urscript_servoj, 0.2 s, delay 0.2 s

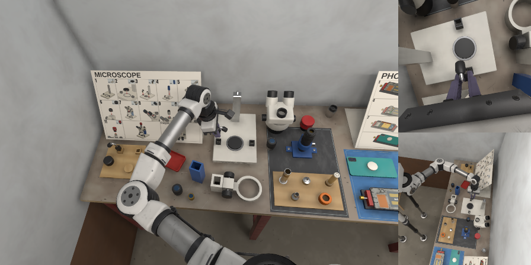R joints -50 81 86 92 85 88 64, 775 -13 85, -6 -25 -97, -96 27 -1, 15. Torso joints 610. Base. Camera 268 73 924, 53 -2 -85, -17 -98 -8
servoj([-0.8769, 1.4208, 1.4996, 1.6043, 1.4910, 1.5285, 1.1221])
rq_move(221)
set_torso([0.610])
set_base([0.000, 0.000, 0.0000])

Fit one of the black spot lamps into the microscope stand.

servoj([-0.9011, 1.3966, 1.5069, 1.6386, 1.5075, 1.5345, 1.1146])
rq_move(254)
set_torso([0.611])
set_base([0.000, 0.000, -0.0001])
